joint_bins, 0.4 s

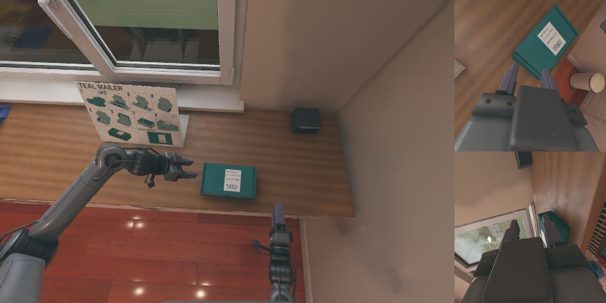R joints -33 28 -53 107 64 9 106, 270 -191 867, 97 -9 -21, -21 1 -98, 50. L joints 19 45 -35 105 -66 -14 53, 419 141 903, 12 -60 -79, -89 -42 18, 50. Torso joints 588. Base. Head 0 69. Camera 216 0 1615, 36 0 -93, 0 -100 0

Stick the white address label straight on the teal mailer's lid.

127 130 129 130 128 128 129 137 128 130 130 127 128 132 127 135 128 128 128 128 128 128
